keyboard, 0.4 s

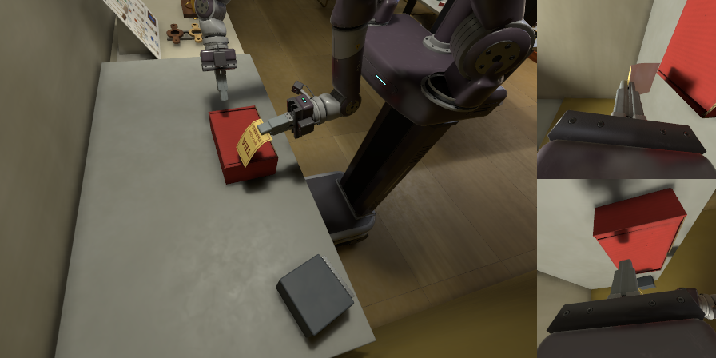R -92 468 623, 16 82 -55, 96 0 29, 0. L 27 424 445, -91 20 -37, 18 98 7, 0. Base. Camera 615, 7 81 58, 100 -9 0

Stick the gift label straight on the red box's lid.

L> a33 f7 w74 k2 e5 j6
